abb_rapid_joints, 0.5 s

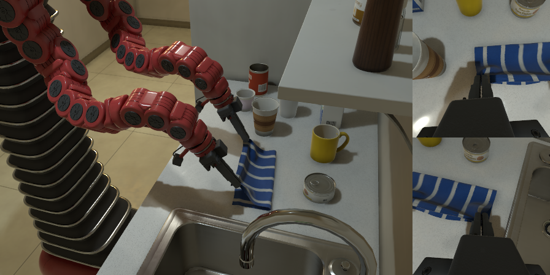R joints -14 11 26 19 54 -27 -13, 725 -231 976, 54 15 -83, 27 -96 0, 2. L joints 0 14 -23 17 -48 -30 24, 699 -27 977, 46 8 -88, 16 -99 0, 2. Torso joints 803. Camera 931 -994 1703, -28 76 -59, 95 32 -4
T_ROB_R: MoveAbsJ [-14.0,11.2,26.0,18.9,53.6,-26.9,-12.8], vmax, fine, tool0;
T_ROB_R: g_MoveTo 2.1;
T_ROB_L: MoveAbsJ [-0.1,14.3,-23.0,16.7,-48.1,-29.9,24.5], vmax, fine, tool0;
T_ROB_L: g_MoveTo 2.3;
Set_torso [802.6];

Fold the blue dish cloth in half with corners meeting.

T_ROB_R: MoveAbsJ [-19.3,19.7,22.7,11.3,39.7,-26.6,-27.7], vmax, fine, tool0;
T_ROB_R: g_MoveTo 1.0;
T_ROB_L: MoveAbsJ [5.4,22.2,-19.8,9.5,-31.6,-27.8,31.8], vmax, fine, tool0;
T_ROB_L: g_MoveTo 2.4;
